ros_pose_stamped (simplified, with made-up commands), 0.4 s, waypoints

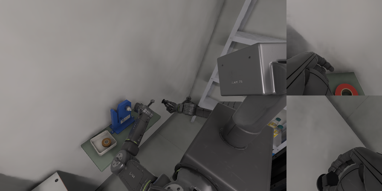R 424 -347 97, 100 0 0, 0 -34 -94, 23, tips 12 21 105, 20 56 105, 6 58 105, -9 36 47, -18 35 43. L 535 -219 62, 12 -70 -71, -99 -17 0, 47, tips 13 2 105, 12 -80 105, 5 -36 62, -9 -34 55, -18 -33 50. Base. Camera 115 325 715, 48 -62 -62, -75 -66 7
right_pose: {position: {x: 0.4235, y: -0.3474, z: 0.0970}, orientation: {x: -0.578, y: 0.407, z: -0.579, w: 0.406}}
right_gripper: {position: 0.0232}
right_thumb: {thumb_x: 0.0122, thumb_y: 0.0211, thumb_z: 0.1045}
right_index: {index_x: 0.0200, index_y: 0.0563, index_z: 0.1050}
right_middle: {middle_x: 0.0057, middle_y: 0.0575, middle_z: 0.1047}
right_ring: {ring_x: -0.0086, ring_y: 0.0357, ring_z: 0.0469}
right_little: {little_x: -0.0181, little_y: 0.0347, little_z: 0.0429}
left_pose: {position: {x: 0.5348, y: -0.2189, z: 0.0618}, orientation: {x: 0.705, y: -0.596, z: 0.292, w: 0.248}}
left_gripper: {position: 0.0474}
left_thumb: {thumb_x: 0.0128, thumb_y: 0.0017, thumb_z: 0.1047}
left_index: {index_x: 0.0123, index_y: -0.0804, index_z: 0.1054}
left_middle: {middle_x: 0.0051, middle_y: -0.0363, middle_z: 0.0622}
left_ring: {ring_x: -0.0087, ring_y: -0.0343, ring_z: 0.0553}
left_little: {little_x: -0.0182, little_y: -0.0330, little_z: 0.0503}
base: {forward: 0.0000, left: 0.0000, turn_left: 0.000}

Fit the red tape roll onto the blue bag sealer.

right_pose: {position: {x: 0.4236, y: -0.3474, z: 0.0969}, orientation: {x: -0.578, y: 0.407, z: -0.579, w: 0.406}}
right_gripper: {position: 0.0083}
right_thumb: {thumb_x: 0.0139, thumb_y: 0.0381, thumb_z: 0.0995}
right_index: {index_x: 0.0185, index_y: 0.0484, index_z: 0.1026}
right_middle: {middle_x: 0.0051, middle_y: 0.0494, middle_z: 0.1016}
right_ring: {ring_x: -0.0089, ring_y: 0.0351, ring_z: 0.0474}
right_little: {little_x: -0.0178, little_y: 0.0347, little_z: 0.0430}
left_pose: {position: {x: 0.5370, y: -0.2295, z: 0.0430}, orientation: {x: 0.705, y: -0.597, z: 0.292, w: 0.247}}
left_gripper: {position: 0.0415}
left_thumb: {thumb_x: 0.0128, thumb_y: -0.0008, thumb_z: 0.1052}
left_index: {index_x: 0.0124, index_y: -0.0768, index_z: 0.1059}
left_middle: {middle_x: 0.0051, middle_y: -0.0362, middle_z: 0.0622}
left_little: {little_x: -0.0180, little_y: -0.0330, little_z: 0.0504}
